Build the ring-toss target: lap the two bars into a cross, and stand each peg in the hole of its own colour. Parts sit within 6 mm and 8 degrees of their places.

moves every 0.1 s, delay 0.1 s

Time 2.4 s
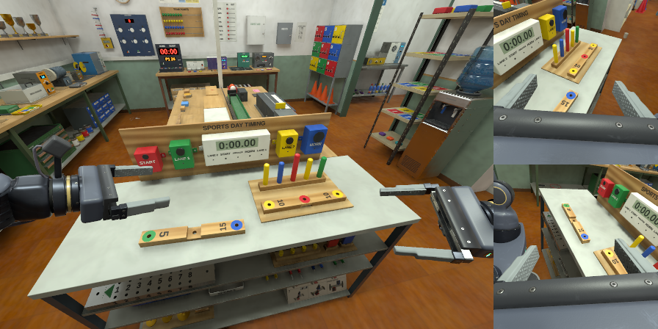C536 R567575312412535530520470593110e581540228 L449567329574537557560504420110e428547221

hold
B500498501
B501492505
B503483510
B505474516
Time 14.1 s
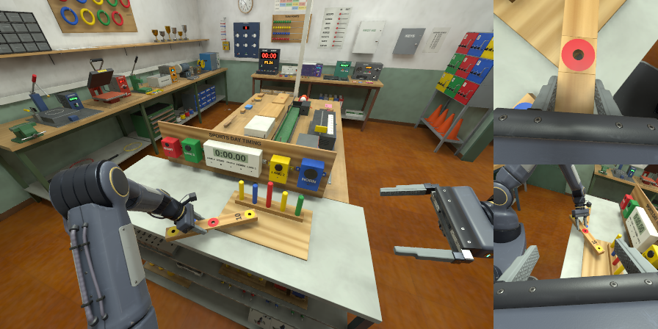C536 R567575312412535530520470593110e581540227 L451666373554582517530500405050e426558315

L462499505500480500500
L465499507500481499500
L466498508500481499500
L467498510501481500500
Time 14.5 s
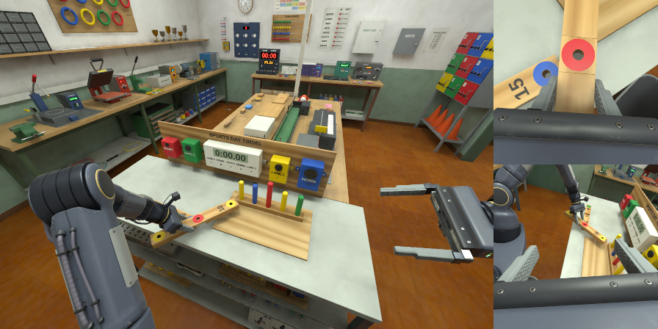C536 R567575312412535530520470593110e581540227 L435667376548582532556499417050e422557311

L469498510501481500500
L471498511500481500500
L471498511500480500500
L473498512501481499500
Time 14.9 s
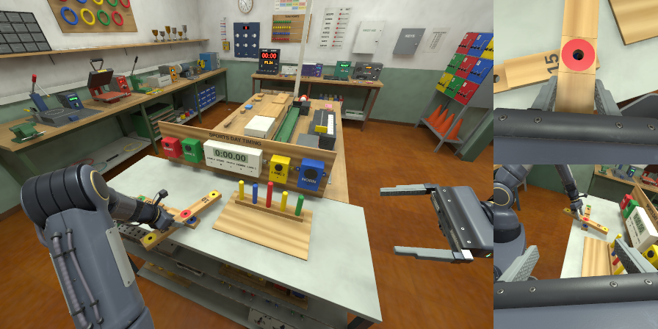C536 R567575312412535530520470593110e581540227 L422666381537582543577500436050e420557310

L474498511501482499500
L478498510500484500500
L484499508500488500500
L492498505501494500500
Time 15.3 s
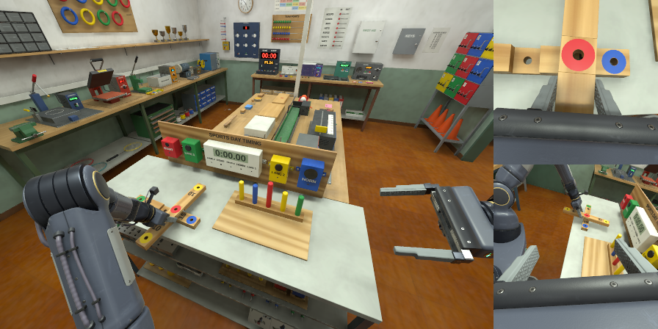C536 R567575312412535530520470593110e581540227 L412666385525582551590499457050e419557311

L497498501501498500500
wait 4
L501498499
hold
hold
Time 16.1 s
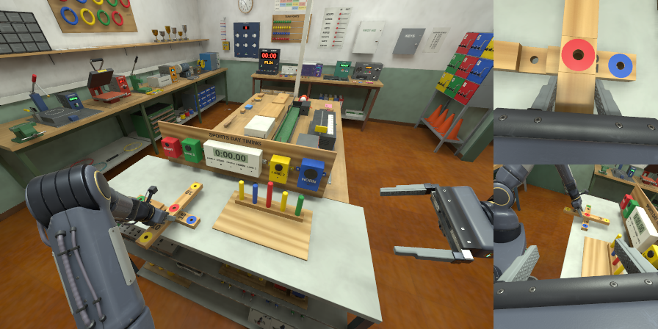C536 R567575312412535530520470593110e581540227 L411666386523582552592500460050e420558311

hold
L486502505501500496500
L471505512501500492500
L460508516501499491500
L462508516502499492500
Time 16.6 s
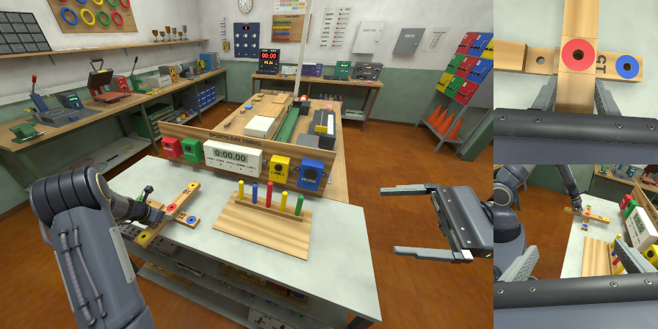C536 R567575312412535530520470593110e581540227 L405668389528581552592495460050e416562314

L472510511502499495500
L485510506501500498500
L493506503
L495502502
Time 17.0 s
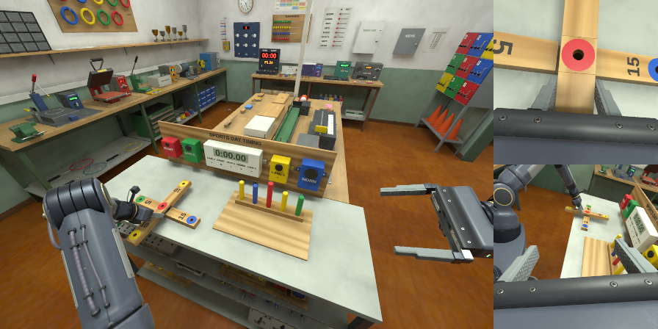C536 R567575312412535530520470593110e581540227 L394673394533578553591488461050e410573319

L497500500502499503500
L499502499504499506500
L501504499504500507500
L501505499503500507500
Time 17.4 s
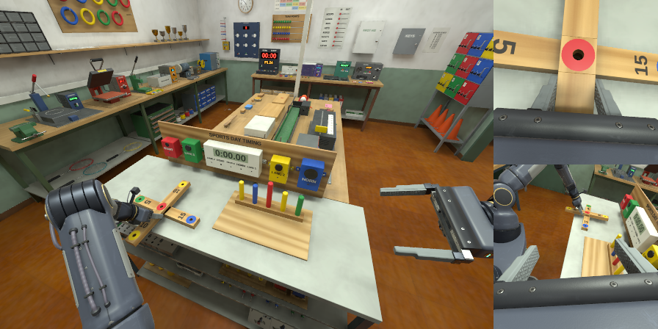C536 R567575312412535530520470593110e581540227 L392674395530578555592493461050e410573319

L502503501
L503500503
L502499503500501500500
L501500501499500501500
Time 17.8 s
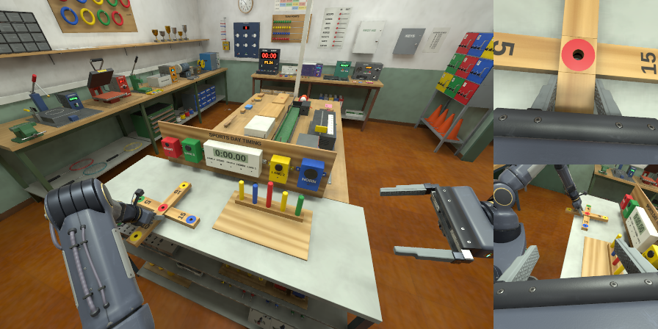C536 R567575312412535530520470593110e581540227 L393676396525579557592499461050e410573319

L500501500498500501500
L501502499498500501500
L500503499498500501500
L501504499
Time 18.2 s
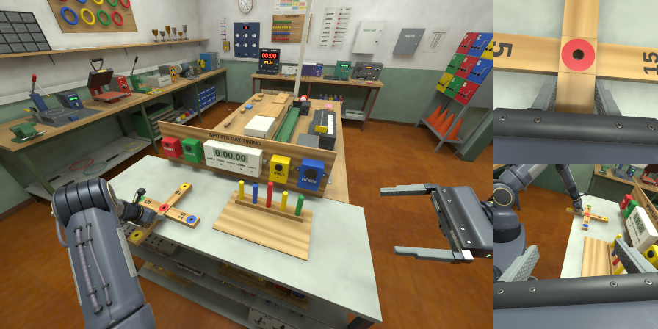C536 R567575312412535530520470593110e581540227 L393677396524581554592499460050e412574321

hold
L500499499
hold
hold
L500499499500500500528
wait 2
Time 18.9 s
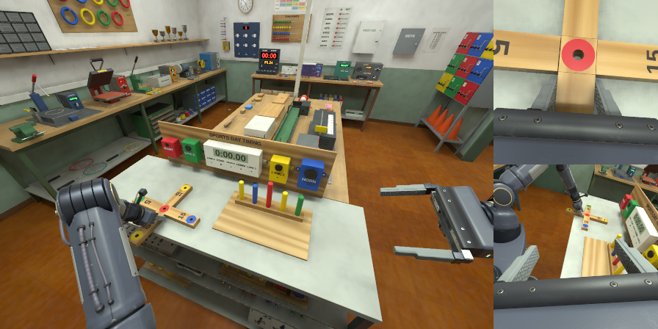C536 R567575312412535530520470593110e581540227 L393679396523582553592500460050e412574322

hold
hold
hold
hold
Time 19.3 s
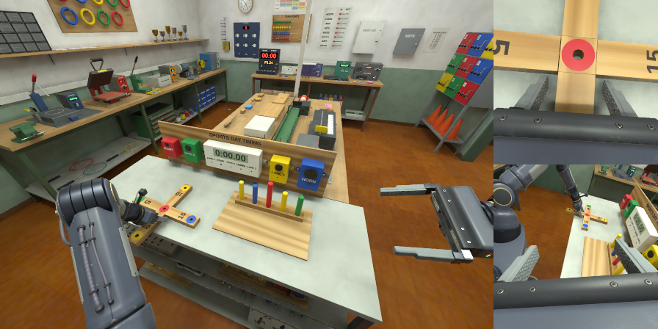C536 R567575312412535530520470593110e581540227 L393679396523582553592500460078e412574322

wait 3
L499484494
L500469490500500500470e510478489
L515461492500502500500
L533466498500504500500
